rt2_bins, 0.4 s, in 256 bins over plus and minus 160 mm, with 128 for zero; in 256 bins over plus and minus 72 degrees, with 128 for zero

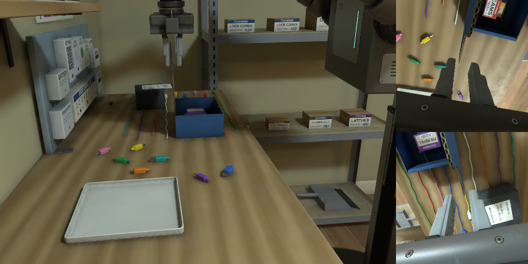R 646 -185 232, 0 4 -100, 99 13 0, 22. L 608 90 233, 1 -3 -100, -99 -13 0, 20. Base. Camera 489 1053 371, 6 -94 -33, -100 -5 -2

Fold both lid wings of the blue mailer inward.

0 127 129 106 128 128 125 212 128 128 107 128 127 129 215 128 128 128
